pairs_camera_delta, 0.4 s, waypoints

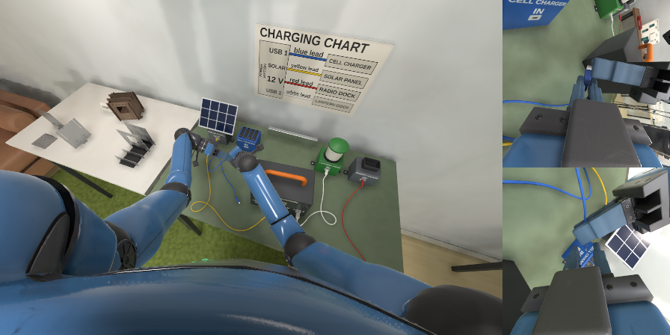R -72 -63 866, -27 -23 93, -64 -68 -36, 28. L -102 -43 878, 85 40 34, 27 23 -93, 11. Base. Camera 829, 0 -54 -84

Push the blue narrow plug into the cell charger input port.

R: position x=+16 y=+1 z=-35 rotation rx=-1.2 ry=-0.6 rz=+5.0 | L: position x=+1 y=-6 z=+4 rotation rx=+0.7 ry=-4.8 rz=-0.2 grip=-11 | base forward=+0 left=+0 turn_left=+0.0
